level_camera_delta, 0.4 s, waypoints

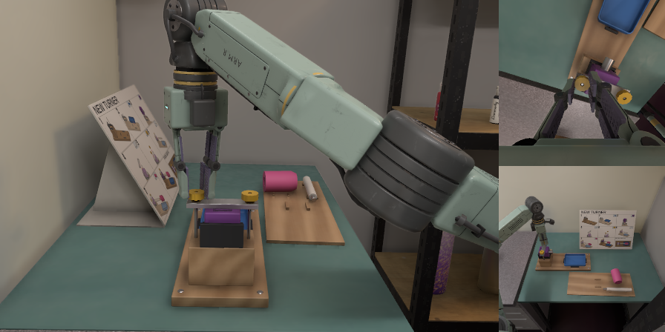R -75 222 670, 0 100 0, 93 0 37, 23. Base. Camera 392, 1 27 96, 100 -3 0

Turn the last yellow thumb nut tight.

R500500500500612500488 B500500500
